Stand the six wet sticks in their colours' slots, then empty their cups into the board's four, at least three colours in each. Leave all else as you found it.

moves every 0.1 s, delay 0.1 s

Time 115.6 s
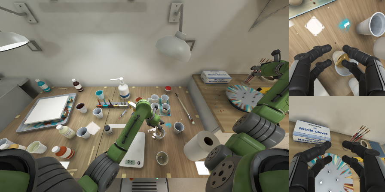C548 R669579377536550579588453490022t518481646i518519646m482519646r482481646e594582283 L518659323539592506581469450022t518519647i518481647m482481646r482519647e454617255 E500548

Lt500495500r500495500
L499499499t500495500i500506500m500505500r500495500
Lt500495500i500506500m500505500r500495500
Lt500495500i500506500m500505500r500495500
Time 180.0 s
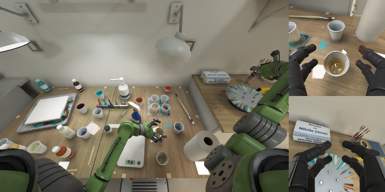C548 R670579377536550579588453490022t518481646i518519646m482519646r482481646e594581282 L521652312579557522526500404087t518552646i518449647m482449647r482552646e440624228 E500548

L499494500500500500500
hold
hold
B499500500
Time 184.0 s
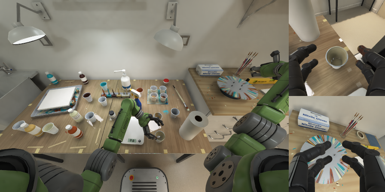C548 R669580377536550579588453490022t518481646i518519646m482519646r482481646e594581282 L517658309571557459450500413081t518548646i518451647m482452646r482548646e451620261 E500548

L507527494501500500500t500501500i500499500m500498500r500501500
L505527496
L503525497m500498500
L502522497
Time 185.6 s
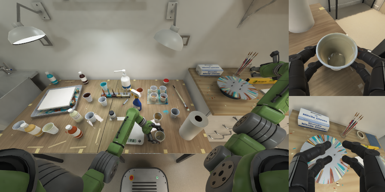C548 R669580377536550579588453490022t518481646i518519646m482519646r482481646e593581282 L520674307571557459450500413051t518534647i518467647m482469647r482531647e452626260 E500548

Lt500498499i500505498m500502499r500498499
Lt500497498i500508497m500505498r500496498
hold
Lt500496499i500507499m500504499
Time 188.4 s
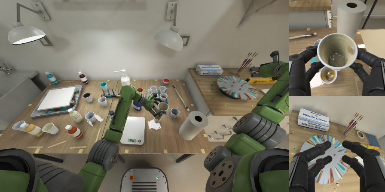C548 R670579377536550579588453490022t518481646i518519646m482519646r482481646e595582284 L524630338582557494492500400049t518533646i518468646m482470646r482530646e454613272 E500548

B540476499
B545473499
B545473499
B541476499
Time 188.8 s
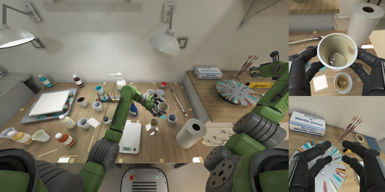C548 R670581377536551579588453490022t518481646i518519646m482519646r482481646e595581284 L524631337581558493492500400049t518533646i518468646m482470646r482530646e454613271 E500548

B533480499
B521487500
hold
hold
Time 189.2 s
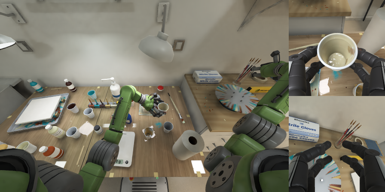C549 R669581375536551578588453490022t518481646i518519646m482519646r482481646e592581279 L523631336581558493492499400049t518533646i518468646m482470646r482530646e451613266 E500548

hold
hold
hold
hold
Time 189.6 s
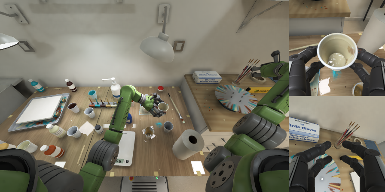C548 R670580377536550579588453490022t518481646i518519646m482519646r482481646e594581283 L524631338581558493492500400049t518533646i518468646m482470646r482530646e454613270 E500548

hold
hold
hold
hold
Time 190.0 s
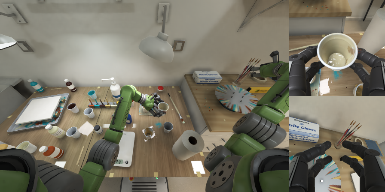C548 R669580376536550579588453490022t518481646i518519646m482519646r482481646e593581282 L524631337581558493492500400049t518533646i518468646m482470646r482530646e453613269 E500548

L494503510501500501500
L490508524501500502500
L485512536503500505500
L481514542506500509500
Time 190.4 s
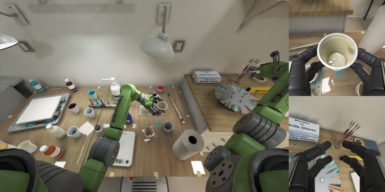C548 R669580377536550579588453490022t518481646i518519646m482519646r482481646e593581282 L520634347579561494491502400049t518533646i518468646m482470646r482530646e453611276 E500548

L479515545509500514500
L480514544511499518500
L483512538512499520500
L487509530512499519500
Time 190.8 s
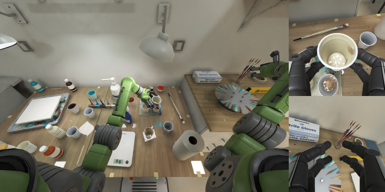C548 R669580376536550579588453490022t518481646i518519646m482519646r482481646e594581281 L513640363566575502490511401049t518533646i518468646m482470646r482530646e456606289 E500548

L490507522510499517500
L492506516509499515500
L495507509510500516500
L498508505511500518500
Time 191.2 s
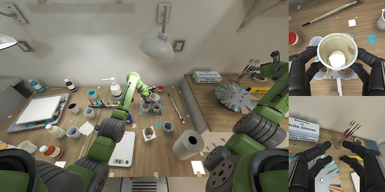C548 R669580376536550579588453490022t518481646i518519646m482519646r482481646e593581281 L508644373546588513486522403049t518533646i518468646m482470646r482530646e460605291 E500548

L500507501510500516500
L500505499508500512500
L500503498
hold
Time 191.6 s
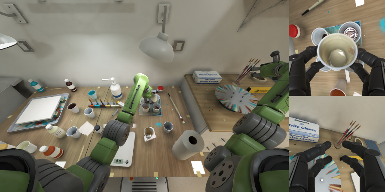C548 R669580376536550579588453490022t518481646i518519646m482519646r482481646e593581282 L508648375527593525480531407049t518533646i518468646m482470646r482530646e464607289 E500548

hold
hold
hold
hold
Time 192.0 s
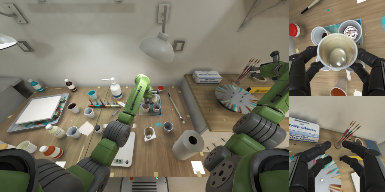C548 R669580376536550579588453490022t518481646i518519646m482519646r482481646e593581281 L508648374527593525480531407049t518533646i518468646m482470646r482530646e464607288 E500548

hold
hold
hold
hold
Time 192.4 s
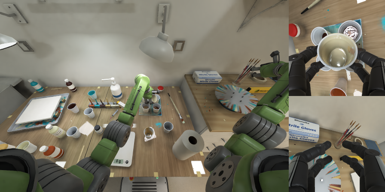C548 R669580376536550579588453490022t518481646i518519646m482519646r482481646e593581282 L508648374527593525480531407049t518533646i518468646m482470646r482530646e464607289 E500548

hold
hold
hold
hold
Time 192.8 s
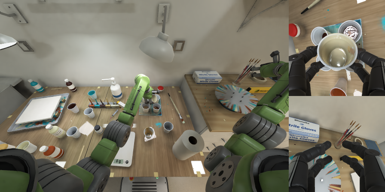C548 R669580376536550579588453490022t518481646i518519646m482519646r482481646e593581282 L508648374527593525480531407049t518533646i518468646m482470646r482530646e464607289 E500548

L501500498504499508500
L502502498508499515500
L503503497510500517500
L503504497510500517500
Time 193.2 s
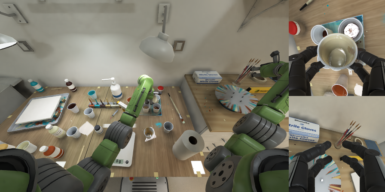C548 R669580376536550579588453490022t518481646i518519646m482519646r482481646e593581281 L508649374511594534475535410049t518533646i518468646m482470646r482530646e468609286 E500548

L503505496510500517500
L504505496510500517500
L504506496510500517500
L505505496510500517500
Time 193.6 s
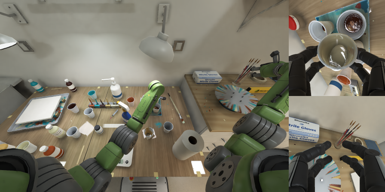C548 R669580376536550579588453490022t518481646i518519646m482519646r482481646e593581282 L510651374487587547465540415049t518533646i518468646m482470646r482530646e474612282 E500548

L505503496509500515500
L504500496508500513500
L502499497505500508500
L500499498502500503500
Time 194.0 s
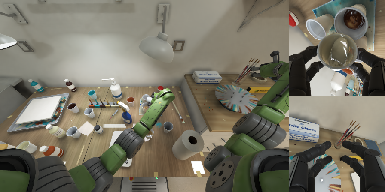C548 R669580376536550579588453490022t518481646i518519646m482519646r482481646e593581282 L511652373472578556457542420049t518533646i518468646m482470646r482530646e479613279 E500548

hold
hold
hold
hold
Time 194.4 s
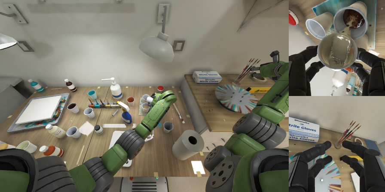C548 R669580376536550579588453490022t518481646i518519646m482519646r482481646e593581282 L511652373471578556457542420049t518533646i518468646m482470646r482530646e479613279 E500548

hold
hold
hold
L498499499500500499500
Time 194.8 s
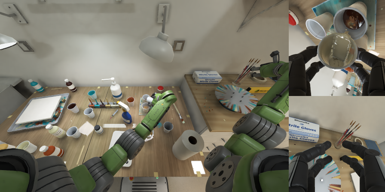C548 R669580376536550579588453490022t518481646i518519646m482519646r482481646e593581282 L511652373471578556457542420049t518533646i518468646m482470646r482530646e479613279 E500548

L497500500497500494500
L495500501494500489500
L493496502491500485500
L493493503490500483500
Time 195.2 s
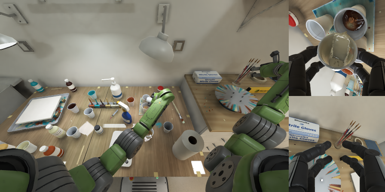C548 R669580376536550579588453490022t518481646i518519646m482519646r482481646e593581282 L510652373483585549463541416049t518533646i518468646m482470646r482530646e475612281 E500548

L493491503490500481500
L493492502489500481500
L494493502489500481500
L495494501490500482500
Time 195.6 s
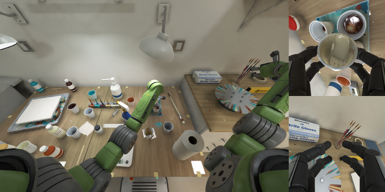C548 R669580376536550579588453490022t518481646i518519646m482519646r482481646e593581282 L509649374505593537473537411049t518533646i518468646m482470646r482530646e469609285 E500548

L496496500491500485500e488496510
L497496500493500488500e491497509
L498497500496500493500e495498506
hold
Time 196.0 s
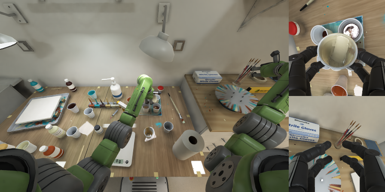C548 R669580376536550579588453490022t518481646i518519646m482519646r482481646e593581281 L508647375524593526480531407049t518533646i518468646m482470646r482530646e465607288 E500548

hold
hold
hold
hold
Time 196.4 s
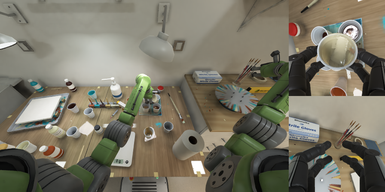C548 R669580376536550579588453490022t518481646i518519646m482519646r482481646e593581282 L508647375525593526480531407049t518533646i518468646m482470646r482530646e464607289 E500548

hold
hold
hold
hold
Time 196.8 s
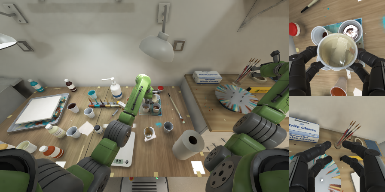C548 R669580376536550579588453490022t518481646i518519646m482519646r482481646e593581282 L508647375525593526480531407049t518533646i518468646m482470646r482530646e465607289 E500548

hold
hold
hold
hold
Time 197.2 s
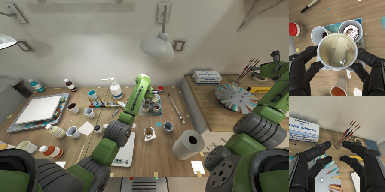C548 R669580376536550579588453490022t518481646i518519646m482519646r482481646e593581282 L508647375524593526480531407049t518533646i518468646m482470646r482530646e464607289 E500548

hold
hold
L488498500
L475496501
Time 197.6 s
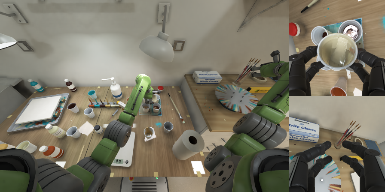C548 R669580376536550579588453490022t518481646i518519646m482519646r482481646e593581282 L508647375525593526480531407049t518533646i518468646m482470646r482530646e464607288 E500548

L464495501501501501500
L458496501502501502500
L463500501504500506500
L472505500506500511500
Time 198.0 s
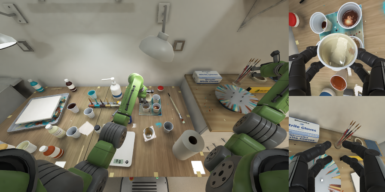C548 R669580376536550579588453490022t518481646i518519646m482519646r482481646e594581282 L492646376523593528479532408049t518533646i518468646m482470646r482530646e458609286 E500548

L485507499508500515500
L495507497509499516500
L501506497510499517500
L503505496510500517500
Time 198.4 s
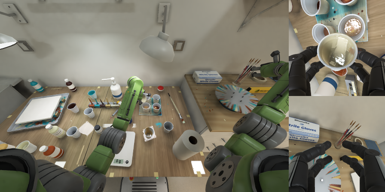C548 R670580376536550579588453490022t518481646i518519646m482519646r482481646e593581282 L486650376499591540471538412049t518533646i518468646m482470646r482530646e460614281 E500548

L504506496510500517500
L504506496510500517500
L505503495510500517500
L506500495510500517500
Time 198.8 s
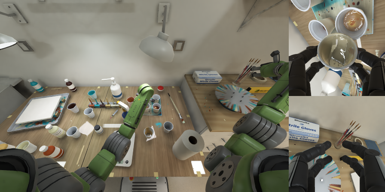C548 R669580376536550579588453490022t518481646i518519646m482519646r482481646e593581282 L488652375477582553460542418049t518533646i518468646m482470646r482530646e465619276 E500548

L506497495510500517500
L506496495510500517500
L506495495510500516500
L506496495510500516500
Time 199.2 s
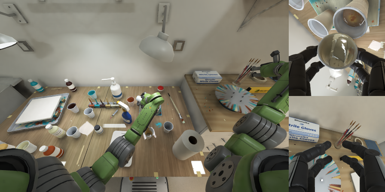C548 R669580376536550579588453490022t518481646i518519646m482519646r482481646e593581282 L490650374461567563451542424049t518533646i518468646m482470646r482530646e470621272 E500548

L507497494510500517500
L507498494510500517500
L507498495510500517500
L506498495510500516500
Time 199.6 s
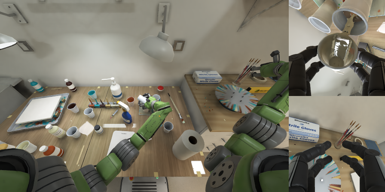C548 R669580377536550579588453490022t518481646i518519646m482519646r482481646e593581282 L493649372446546571440539430049t518533646i518468646m482470646r482530646e474623271 E500548

L504500496507500512500
L502500497505500508500
L501499498
hold
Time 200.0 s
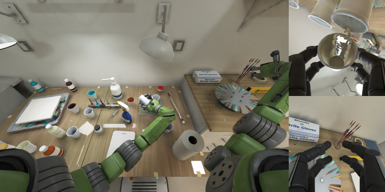C548 R669580377536550579588453490022t518481646i518519646m482519646r482481646e593581282 L495648371440529575434535433049t518533646i518468646m482470646r482530646e477624270 E500548

L499499499500500500500
hold
hold
hold
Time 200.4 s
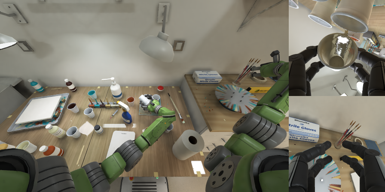C548 R669580377536550579588453490022t518481646i518519646m482519646r482481646e593581282 L495648371440529575434535433049t518533646i518468646m482470646r482530646e477624270 E500548

hold
hold
hold
hold
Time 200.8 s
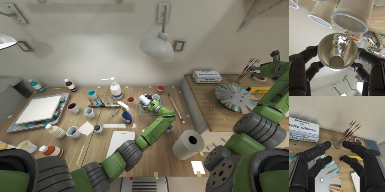C548 R669580377536550579588453490022t518481646i518519646m482519646r482481646e593581282 L495648371440529575434535433049t518533646i518468646m482470646r482530646e477624270 E500548

hold
hold
hold
hold
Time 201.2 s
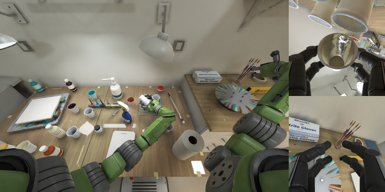C548 R669580377536550579588453490022t518481646i518519646m482519646r482481646e593581282 L495648371440529575434535433049t518533646i518468646m482470646r482530646e477624270 E500548

hold
hold
hold
hold
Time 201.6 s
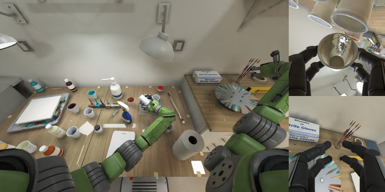C548 R669580377536550579588453490022t518481646i518519646m482519646r482481646e593581282 L495648371440529575434535433049t518533646i518468646m482470646r482530646e477624270 E500548

hold
hold
hold
hold
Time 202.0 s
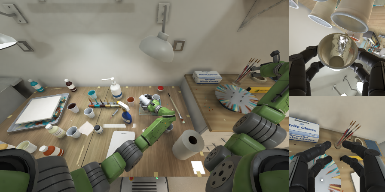C548 R669580377536550579588453490022t518481646i518519646m482519646r482481646e593581282 L495648371440529575434535433049t518533646i518468646m482470646r482530646e477624270 E500548

hold
hold
hold
hold
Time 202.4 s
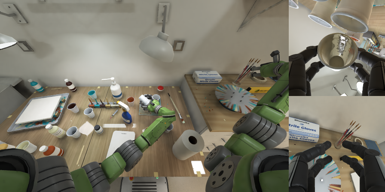C548 R669580377536550579588453490022t518481646i518519646m482519646r482481646e593581282 L495648371440529575434535433049t518533646i518468646m482470646r482530646e477624270 E500548

hold
hold
hold
hold
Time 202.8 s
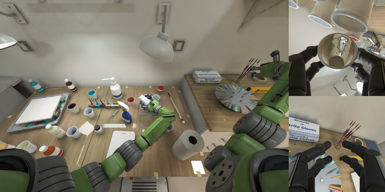C548 R669580377536550579588453490022t518481646i518519646m482519646r482481646e593581282 L495648371440529575434535433049t518533646i518468646m482470646r482530646e477624270 E500548

hold
hold
hold
hold
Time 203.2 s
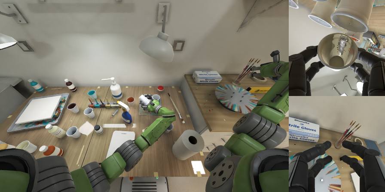C548 R669580377536550579588453490022t518481646i518519646m482519646r482481646e593581282 L495648371440529575434535433049t518533646i518468646m482470646r482530646e477624270 E500548

hold
L495499500496500493500
L492500502492499485500
L488500505488499479500
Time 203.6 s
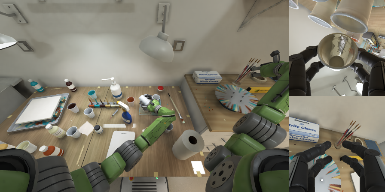C548 R669580377536550579588453490022t518481646i518519646m482519646r482481646e593581282 L493648371443540572438538431049t518533646i518468646m482470646r482530646e475624270 E500548

L486502506485500474500
L487502506484500472500
L488503506484500472500
L489500506484500472500
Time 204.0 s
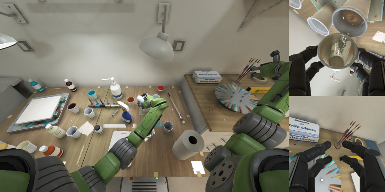C548 R669580377536550579588453490022t518481646i518519646m482519646r482481646e593581282 L489651374466573559455542422049t518533646i518468646m482470646r482530646e468620274 E500548

L489496505484500473500
L491491504485500474500
L492488503486501474500
L494487502487501477500
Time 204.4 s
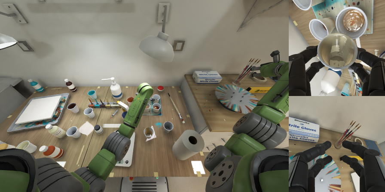C548 R669580376536550579588453490022t518481646i518519646m482519646r482481646e593581282 L486649376494590543469539414049t518533646i518468646m482470646r482530646e461614281 E500548

L497487499488501480500
L505489489486501479500
L512491478484503478500
L517493470484505479500e491492503
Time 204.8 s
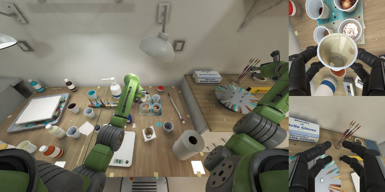C548 R669580376536550579588453490022t518481646i518519646m482519646r482481646e594581281 L488644373524594525479530407049t518533646i518468646m482470646r482530646e455608285 E500548

L519495467485505482500e494497500
L517496471488504486500
L513497477490504489500
L513499476491504490500
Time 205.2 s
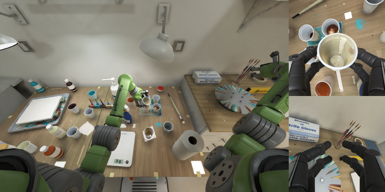C548 R670581376536550579588453490022t518481646i518519646m482519646r482481646e593582282 L497643359549587503478516404049t518533646i518468646m482470646r482530646e453607284 E500548

L514498474491505489500
L513497474492505490500
L512497476493504491500
L512497475493504492500
